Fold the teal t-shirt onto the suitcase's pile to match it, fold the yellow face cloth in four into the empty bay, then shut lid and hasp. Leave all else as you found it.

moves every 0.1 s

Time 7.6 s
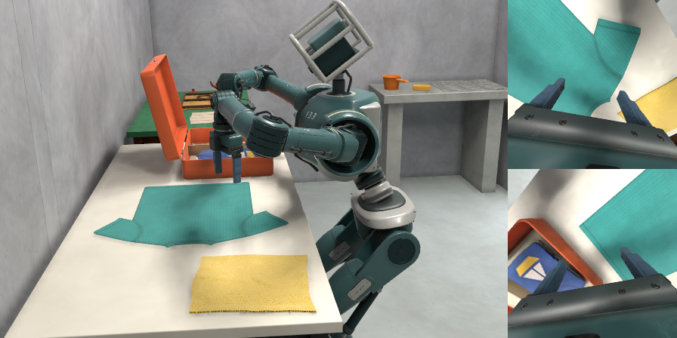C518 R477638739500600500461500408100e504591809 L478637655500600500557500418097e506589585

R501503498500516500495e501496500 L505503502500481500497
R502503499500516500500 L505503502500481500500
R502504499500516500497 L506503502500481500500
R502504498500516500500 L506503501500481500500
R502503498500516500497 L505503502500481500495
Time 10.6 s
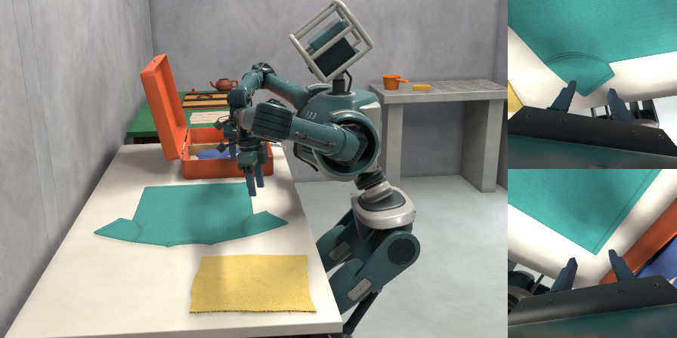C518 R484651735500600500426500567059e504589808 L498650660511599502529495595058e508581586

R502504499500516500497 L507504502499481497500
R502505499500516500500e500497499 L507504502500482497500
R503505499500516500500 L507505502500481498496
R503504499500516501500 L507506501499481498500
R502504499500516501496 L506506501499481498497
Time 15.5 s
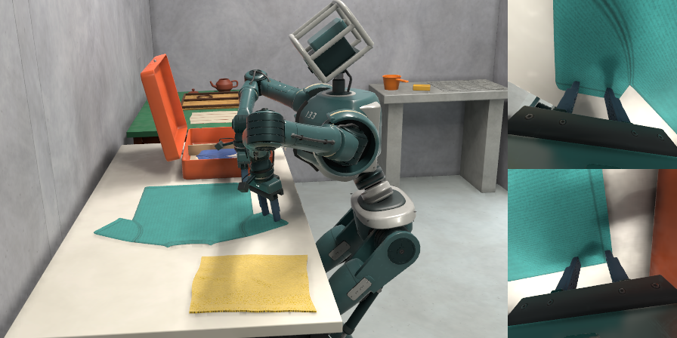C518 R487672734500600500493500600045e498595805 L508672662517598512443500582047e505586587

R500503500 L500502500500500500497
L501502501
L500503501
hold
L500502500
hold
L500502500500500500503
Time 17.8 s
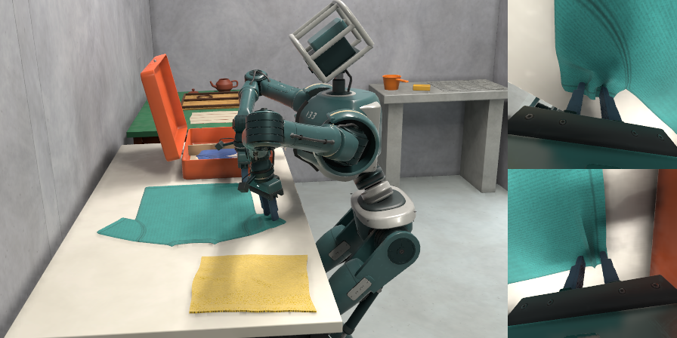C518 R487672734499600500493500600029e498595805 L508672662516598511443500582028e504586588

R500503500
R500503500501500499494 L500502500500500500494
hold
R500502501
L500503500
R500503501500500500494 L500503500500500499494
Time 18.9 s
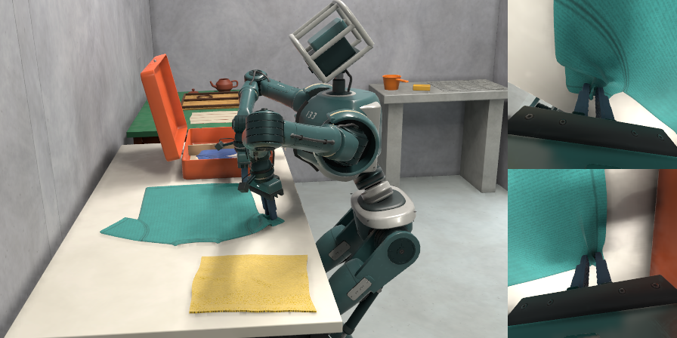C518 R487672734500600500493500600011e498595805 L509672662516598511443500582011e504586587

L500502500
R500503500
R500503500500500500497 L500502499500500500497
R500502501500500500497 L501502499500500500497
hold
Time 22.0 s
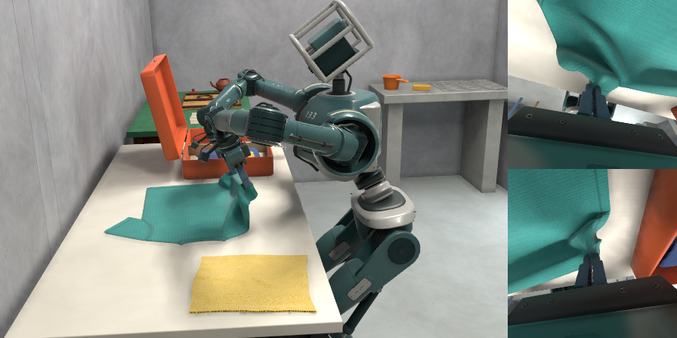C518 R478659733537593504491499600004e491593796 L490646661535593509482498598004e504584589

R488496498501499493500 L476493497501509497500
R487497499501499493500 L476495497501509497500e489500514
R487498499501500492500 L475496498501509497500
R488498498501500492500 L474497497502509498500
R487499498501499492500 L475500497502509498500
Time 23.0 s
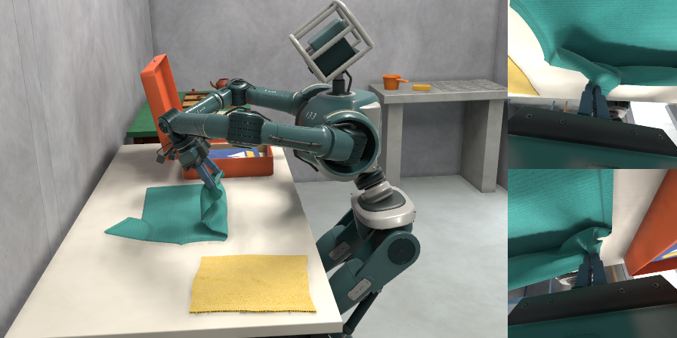C518 R464658731561579507489500599004e481599781 L465645659547588501512492599004e492589604

L494503500
L498501499500501500500
hold
R500500501500500499500 L501500500
hold
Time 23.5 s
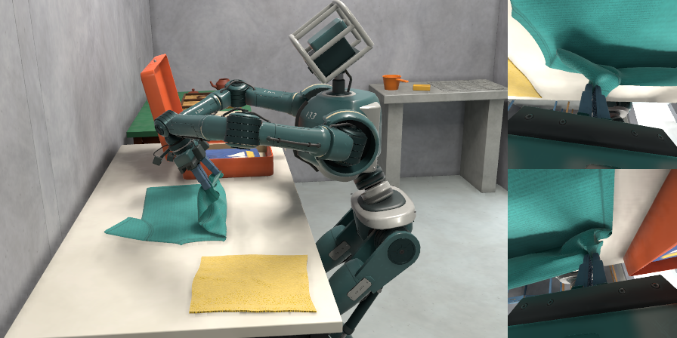C518 R464658731562578507489500599004e481600780 L463646659547588500514492599004e491590605

hold
hold
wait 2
R497501499 L494502500500503499500
R494502499501499499500 L488505499501505499500
R492504499501499498500 L484509499501507498500
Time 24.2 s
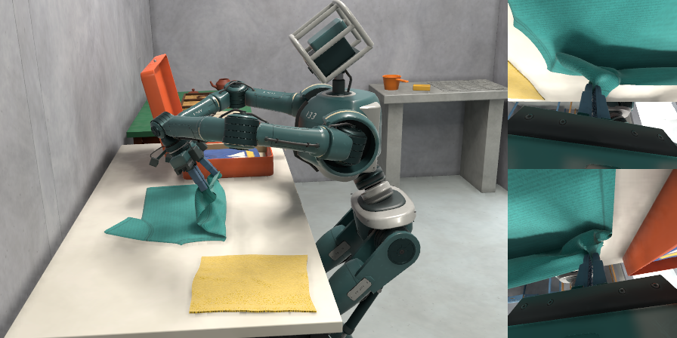C518 R462659731564577508488499599004e480600778 L460647659549587499519491598004e490591608

R492505498500500498500 L483511498501508497500
R492506499500500498500 L483513499502508497500
R492506499500499498500 L484515499502508498500
R493507499 L486517498501506499500
R494509500 L488519498500504499500
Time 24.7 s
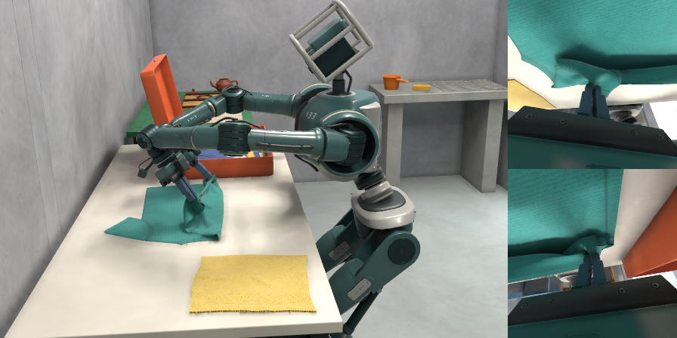C518 R458663730566575508487500599004e478604773 L451656658553585495531487594004e485598618

R495509500 L490520499
R496509499 L491521499500502500500
R497509499 L494520499
R498509500 L496518500
R499507500 L497515499
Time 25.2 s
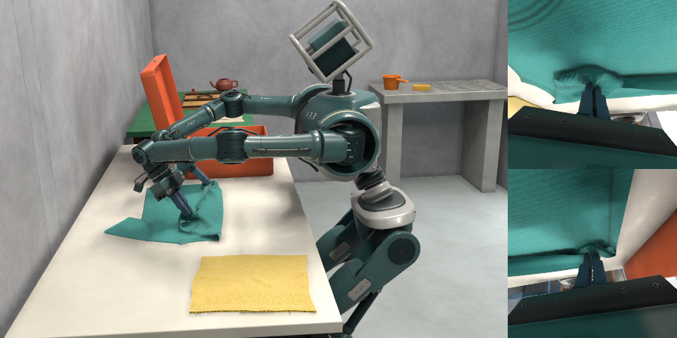C518 R456667730566575508487500599004e477607770 L448666658553585494533487594004e483605623

R499505500 L499511499
L500506500
hold
hold
R502497500e500496501 L504494500
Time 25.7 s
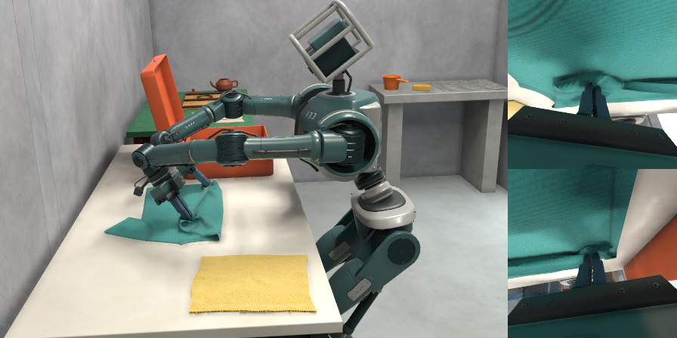C518 R456668730566575508487500599004e477607770 L448668658553585494533487594004e483607624

R504493501e500491502 L507488501
R505492501e501492504 L509488501
R505494501 L511490501
R506495501 L512493501
R507496501 L513495501
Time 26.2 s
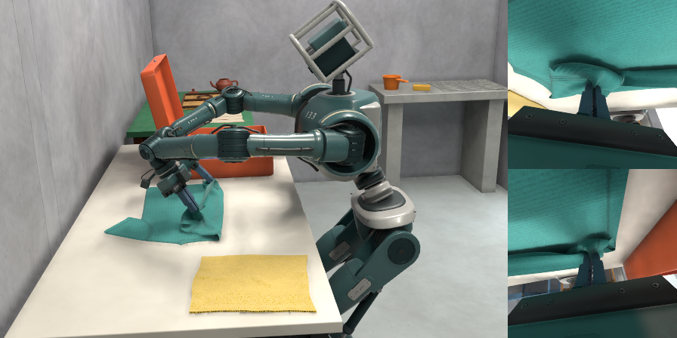C518 R459665730566575508487500599004e478604773 L454663658552585494533487594004e484603618

R507497501 L514497502
R507498502 L513498503e504494491
L508499501e502496495
Le501499498
L500500500
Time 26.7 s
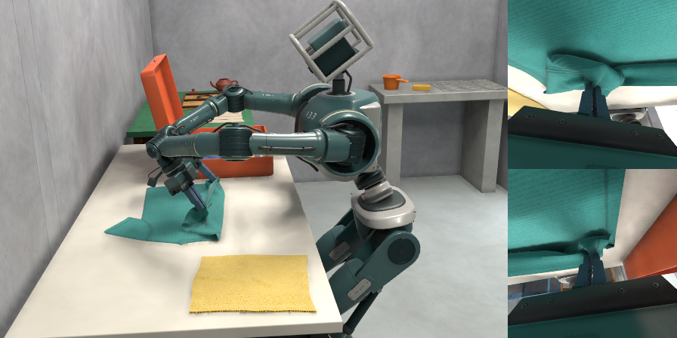C518 R461664731566575508488500599004e479603775 L458662659552585494533487594004e486601614

R501500500
R501500500
hold
L501499500
R501497500500500501500 L503492501500498500500
R503494500500500502500 L506483501500496501500
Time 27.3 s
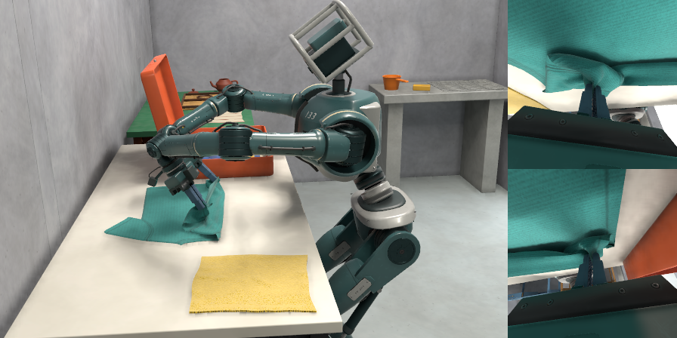C518 R461664731565575508487500599004e479603776 L459661659553585494531487594004e486600613

R504491501500501504500 L510476501499495502500
R506490502499500505500 L514473502499494502500
R507490501499500505500 L516473503499493502500
R508491501500500505500 L518477503498493502500
R509492501500500505500 L519483503498493502500e511484487
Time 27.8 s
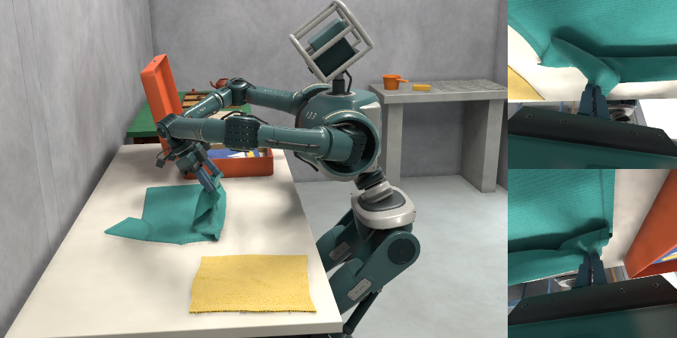C518 R465659731558581508488499599004e482598782 L466647660549587498520490597004e491591606

R509494502499501506500 L521488503499492502500
R510496502499501507500 L523492503499491503500
R511497501499500507500 L525496504498490503500
R513498501499500508500 L527497504498489503500
R513498502499500508500 L529498504498488503500
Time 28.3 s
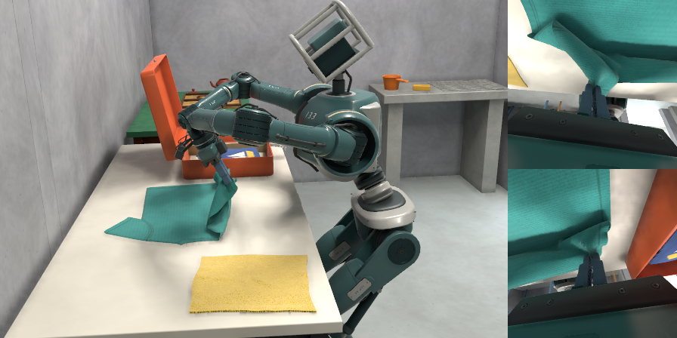C518 R471657732547588506489499599004e487593790 L479643662544590504503494600004e498586597

R513499502498500508500 L529499504498488503500
R513500502499500508500 L527501504498489503500
R513503502499500508500 L527505504498489503500
R513505502499500508500 L526509504498489503500e511493491
R512507502499501507500 L525513504498489503500
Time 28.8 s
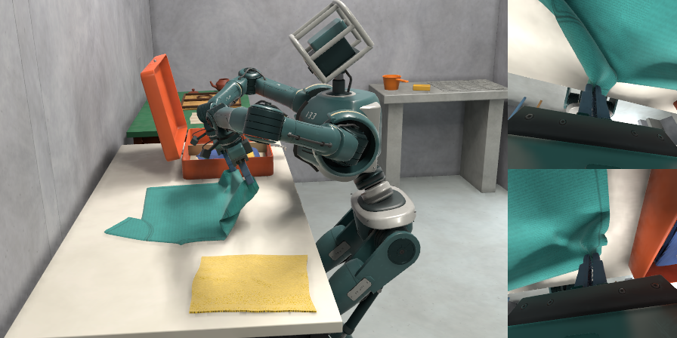C518 R478657733532595504489499599004e493591797 L495645664536593509481498598004e504582590

R512509502499501507500 L524516503498489504500
R511510502499500508500 L523519503498489504500
R510509501499500508500 L521519503498489503500
R509510501499500508500 L520520503498489503500
R508510502499500508500 L518521502498489503500
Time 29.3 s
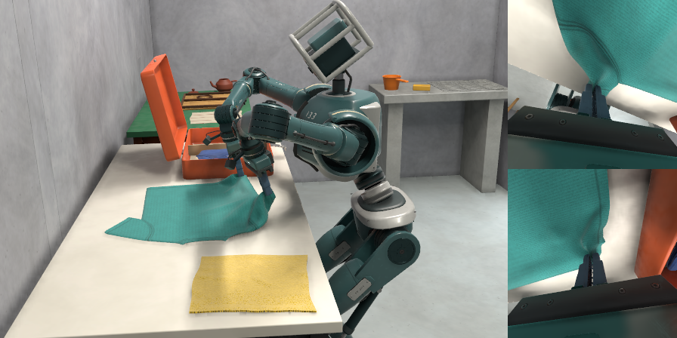C518 R484663733518598502489500599004e497592802 L507655665527596512461499592004e507581587

R508511502499501508500e506499506 L517522502498488504500
R507512501499501508500 L515523502497488504500
R505512501499500507500 L512523502498490503500
R504512501499500506500 L510521501498492502500
R503510500499500505500 L507517500498494502500e492500509
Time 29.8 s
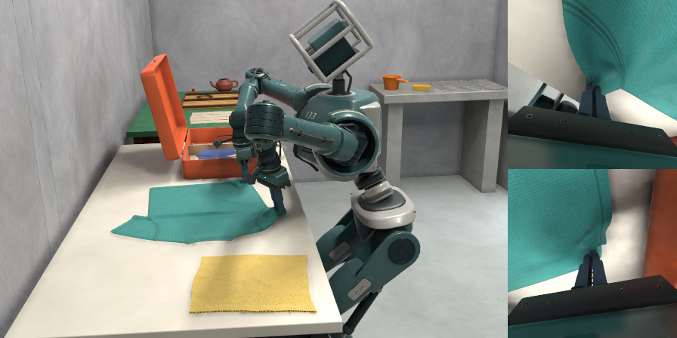C518 R488669734504600500490500600004e499593805 L515668666519597513444500583004e504582590

R502508500500500504500 L505513501499495502500e494499508
R501505500 Le497499504
R500502500500500500500 L500502500
L500501499
hold
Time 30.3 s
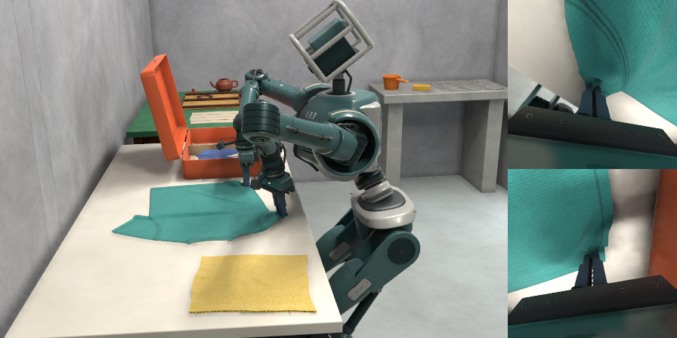C518 R488671734501600500490500600004e499594805 L517671666516598513441499580004e502582592

R501499501
R505499503500501500500
R508500504 L500500500
R510500505500501500500
R511500506500502500500
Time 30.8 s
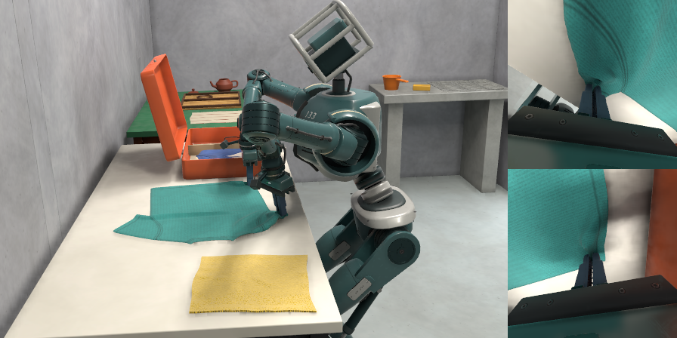C518 R492671736500600500492500600004e501595807 L516671666516598513441499580004e502582592

R511500506
R510500505501501501500
R506500503
R502500501500501500500
hold
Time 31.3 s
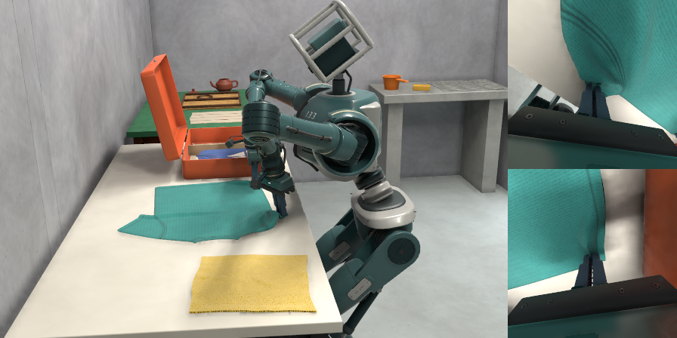C518 R496671737500600500494500600004e503596809 L516671666516598513441499580004e502582592

hold
hold
R500500500500500500510 L500501500500499500510
R500500500500500500505 L500501500500499500505
R500500500500500500505 L500500500500500500507
L500500500
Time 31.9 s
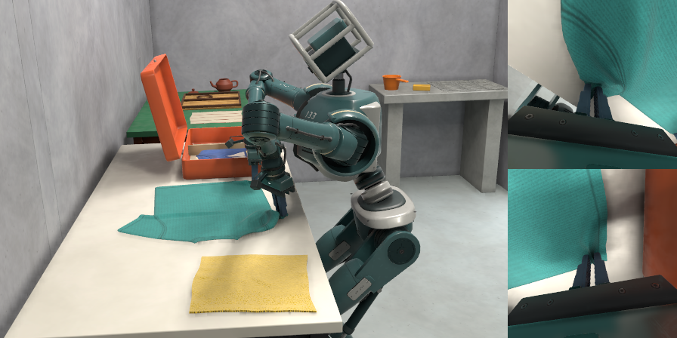C518 R496671737500600500494500600013e503596810 L517671666516598513440499580012e502582592

R500501500
L500501500
R500501500500500500508 L500501500500500500507
R500501500 L500501500
R500501500
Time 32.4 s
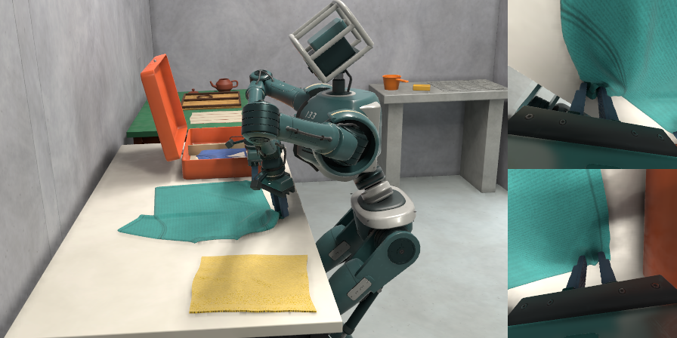C518 R496672737500600500494500600023e503596810 L517671666516598513440499580022e502582592

R500501500 L500501500
R500501500
R500501500
hold
R500501500
L500501500
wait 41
R500501500500500500507 L500501500500500500508
hold
hold
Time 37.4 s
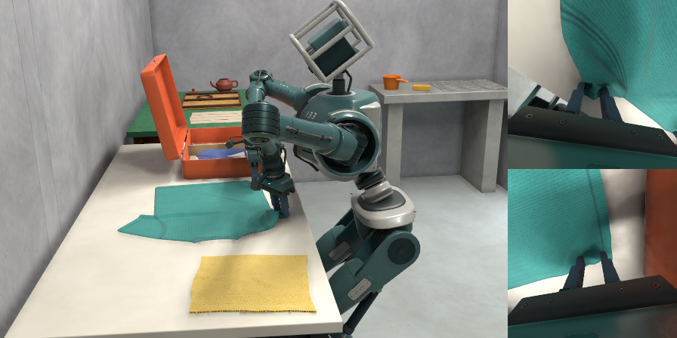C518 R496672737500600500494500600029e503596809 L517672666516598513440499580030e502582592

R500499500
R500499500500500500507 L500501500500500500507
R500501500
hold
hold
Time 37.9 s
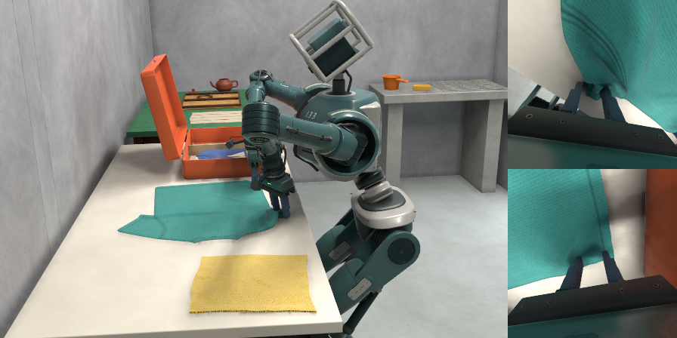C518 R496672737499600500494500600036e503596809 L517672666516598513440499580036e502582592

R500501500500500499508 L500500501500500499508
hold
L500501500
hold
L500501500
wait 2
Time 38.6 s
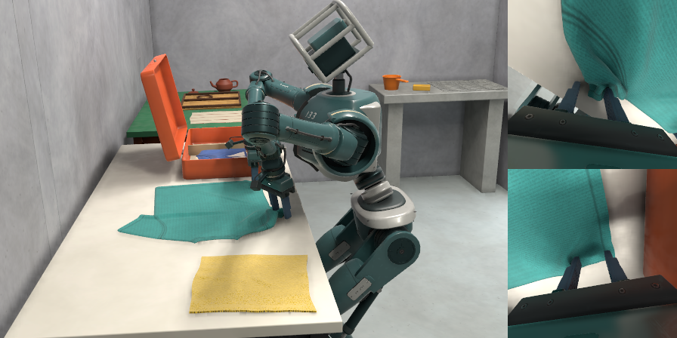C518 R496672737500600500494500600044e503596809 L517672666517598513440499580044e502582592

R500495500 L498495500
R499489500500499501500 L497489501
R499486500500497501500 L496486501500502500500
R499486500500495500500 L497486500500504500500
R499490500500490500500 L498489500500509501500
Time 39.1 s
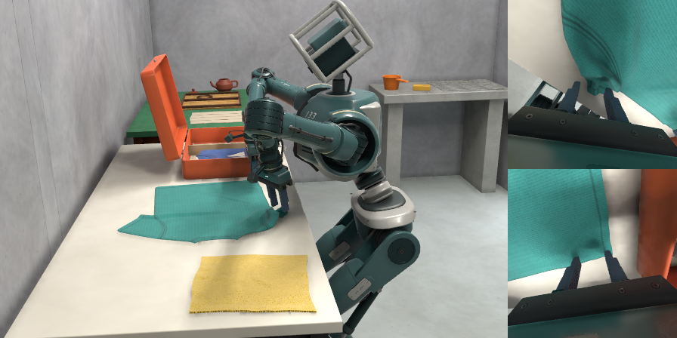C518 R495666737499600500488500599044e504594810 L515665667517598512444499583044e504580591

R499494500500484500500 L500493500500515501500
R499496500500481500500 L500495499499518500500
R499496500500481500500 L500495499499518500500
R499497500500482500500 L500496499500517500500
R499497500500482500497 L501496499500517500497
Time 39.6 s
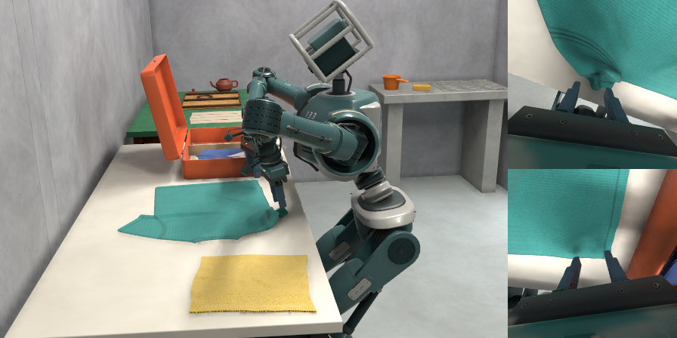C518 R495664737499600500454500589044e505594811 L515663666519598506474499597044e503580593

R499497500500482500500e501497499 L500497499500517501497
R499497500500482500500 L500497499500517501500
R499497500500482500500 L500497499500517500500
R499498500500482500500 L500497499500517500500
R499498500501482500500 L500497499500517501500e498497506
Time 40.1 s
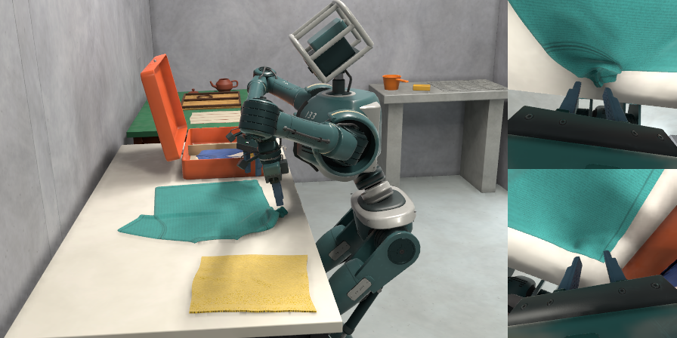C518 R494662737499600500426500567041e506593811 L515661666519598500508499600041e501580595

R499498500501481500500 L500497500500518501500
R499498500500482500500 L499498499500518500500
R499499500500482500500 L499498499500517500500
R499499500500482500500e501498500 L500498499500517501500
R499499501500482500497 L500499499500517501500
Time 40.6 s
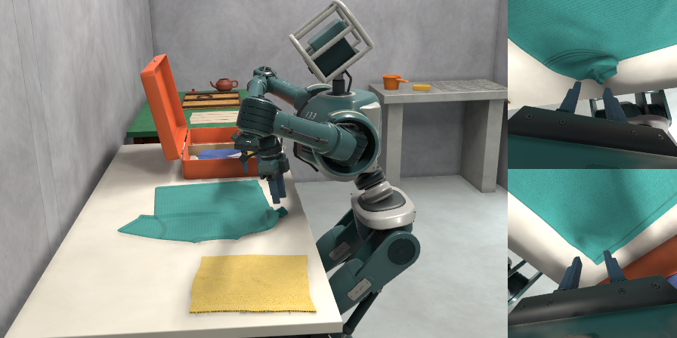C518 R494661737499600500407499537041e506593811 L515659665516598494540499591041e500580597

R500499501500482500497 L500499499499517500500
R500499500500482499500 L500499500500517500500
R500499500500482499500 L499499499500517500500
R499499500500482500500 L499500499500517500500
R499500500500483500500 L500500500500516501500e497497506
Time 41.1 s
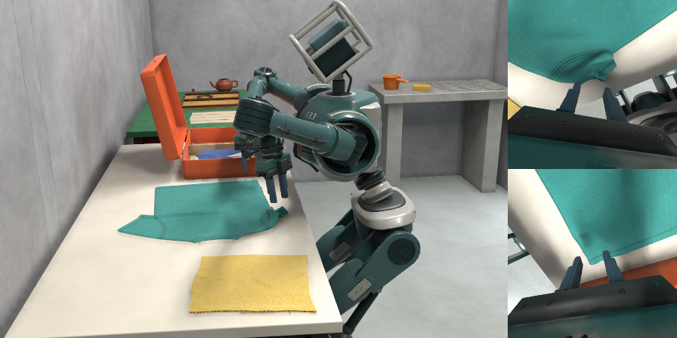C518 R493661738500600500400500503038e506594811 L515659665513598489568499573041e498581600

R499500500500485500500 L500500499500514501500
R500500500500488500500 L499500499500511500500
R500500500500491500500 L499500500500508500500
L500500501500504500500
R500500501500499500500 L501500500
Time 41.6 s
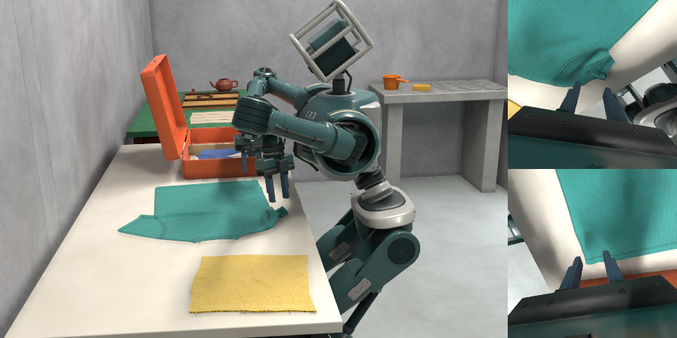C518 R493661738500600500401500486038e506594811 L515659665511599487579500562041e497580601

hold
hold
R499504504 L497504499500506501500
R497507507500500500497 L494508498501512501500
R497509508 L494511497501514501500
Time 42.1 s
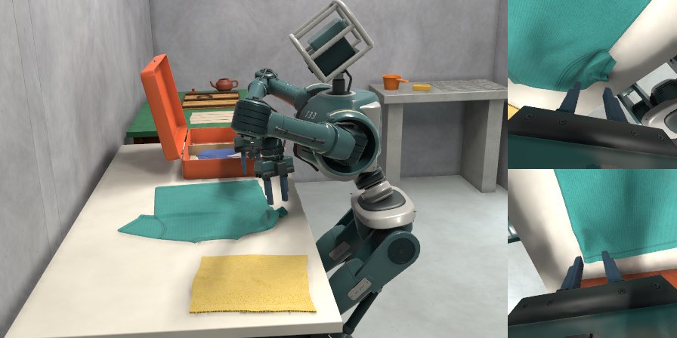C518 R492663740500600499401500486035e507595813 L513661664508599487585500552041e496582601

R498510506501501500500 L495511498501513501500
R499511504 L497512499501512501500
R499511502 L499513499501510501500
R499512501e498502498 L499514500
R500512500e498501499 L500514500
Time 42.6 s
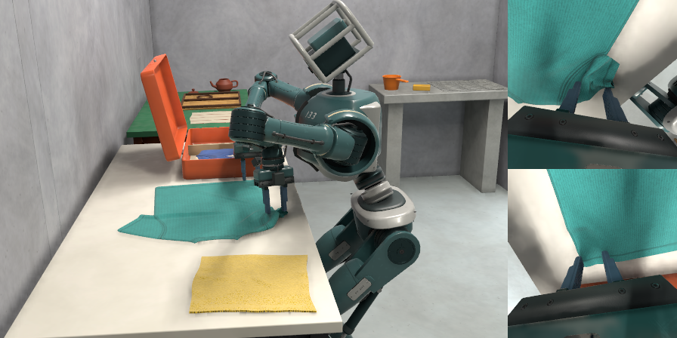C518 R492669741500600500401500487035e507598813 L512669664505599487593500537041e494586602

R500507500 L500508500500500500497
L500502500500500500496
R500500500
L500500500500500500503
hold
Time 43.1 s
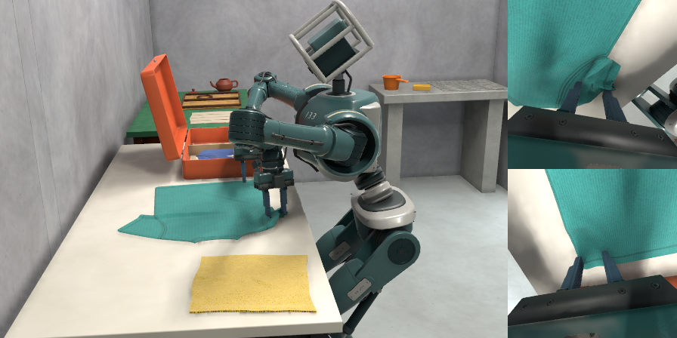C518 R492670741500600500401500487035e507598813 L512670664505599487593500537040e494588602

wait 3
R500501500 L500501500
R500502500 L500502499
R500503500 L500502499
R500503500 L500502500
R500502500500500500497 L500503500
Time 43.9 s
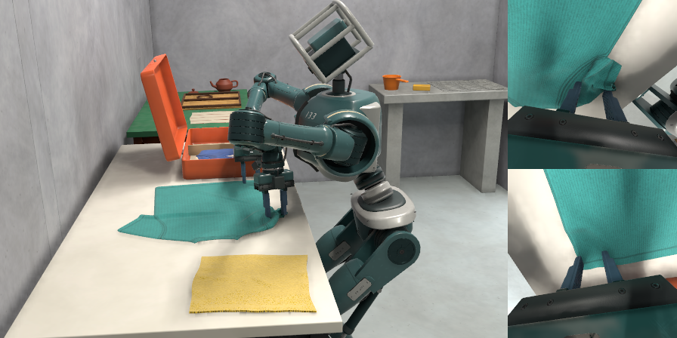C518 R492671741500600500401500487035e507599813 L512671663505599487593500537041e493588602

R500502500 L500503500
R500502500 L500502500
R500502500 L500502500
R500502500
R500502500 L500502499
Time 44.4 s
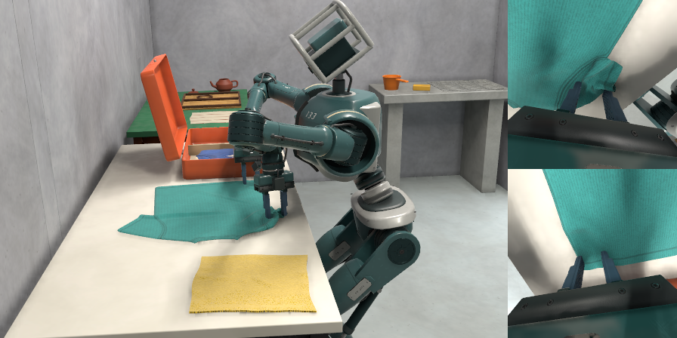C518 R492672741500600500401500487032e507599813 L512672663505599487593500537041e493589602

hold
hold
L500502500
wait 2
R500502500500500500496 L500502499500500500493
R499502500 L499502499
R498503500500500500495 L498502499500500500492
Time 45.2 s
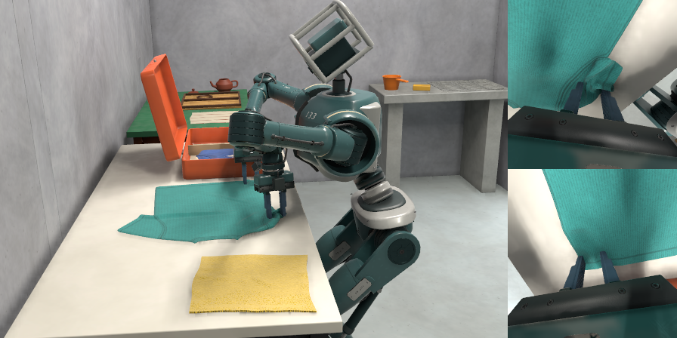C518 R492672741500600500401500487029e507599813 L512672663505599487593500537034e493589602

R498502500 L497502499
R498502500500500499495 L497502499499500500494
R497502500 L497502498
R498502500500500500495 L498502498500500500494
R498502499 L497502498
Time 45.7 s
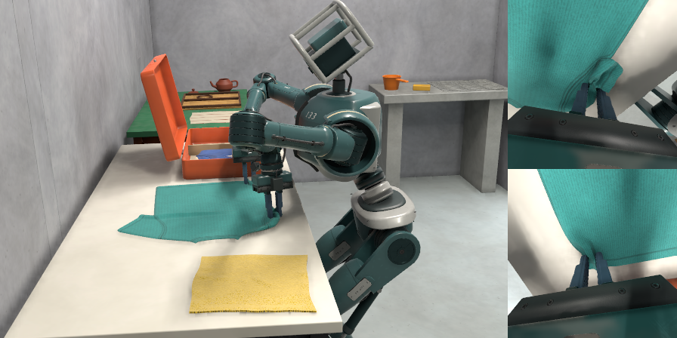C518 R491672741500600500401500487014e506599813 L511672663505599487593500537017e494589601

R498502499500500500495 L497502499500500500494
L497502499
R498503500500500500497 L498503499499500500496
R497502500 L497503498
R498502500 L497502498
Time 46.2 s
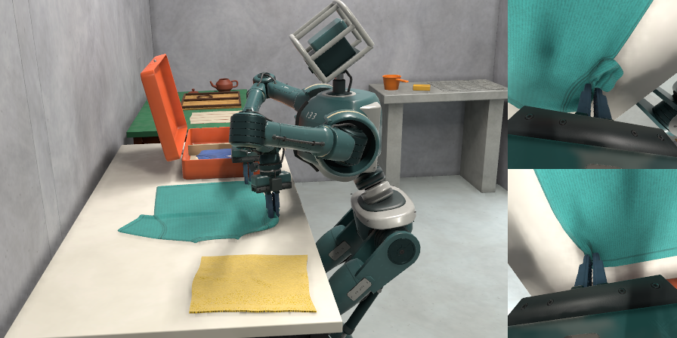C518 R490672741500600500401500487004e506599812 L510672662505599487593500537007e494589600

R497503499 L497502498
L497502498
R498502500
L498503499
hold
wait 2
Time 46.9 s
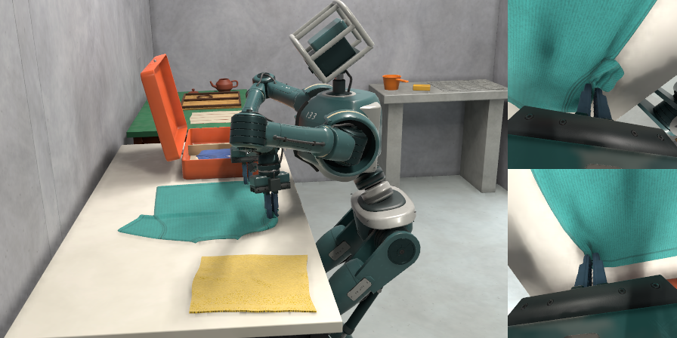C518 R489672741500600500401500487004e506599812 L509672662505599487593500537007e494589600

R499500500500500498500 L499498499501501498500
R499498500500500495500 L498494499503503496500
R498494499501500493500 L497489499504504495500
R497491499501500491500 L495484500505505493500
R496491499501499491500 L492483499505505492500
